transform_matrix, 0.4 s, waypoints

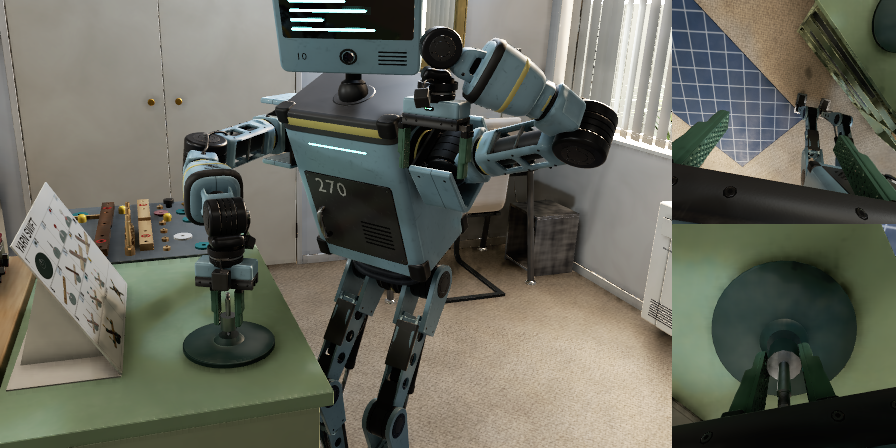R 558 55 60, 1 0 -100, -51 86 -1, 31. L 320 351 368, 0 -1 -100, 0 -100 1, 110. Base. Camera 1346 941 643, -75 -59 -31, -62 78 1
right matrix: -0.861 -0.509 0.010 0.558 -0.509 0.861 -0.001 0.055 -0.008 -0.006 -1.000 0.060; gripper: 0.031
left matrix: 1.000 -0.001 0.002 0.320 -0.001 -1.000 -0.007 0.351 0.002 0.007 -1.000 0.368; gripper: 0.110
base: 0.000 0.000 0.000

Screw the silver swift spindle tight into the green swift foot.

right matrix: -0.861 -0.508 0.005 0.558 -0.508 0.861 -0.001 0.055 -0.004 -0.004 -1.000 0.052; gripper: 0.020
left matrix: 1.000 0.001 -0.001 0.319 0.001 -1.000 -0.002 0.352 -0.001 0.002 -1.000 0.367
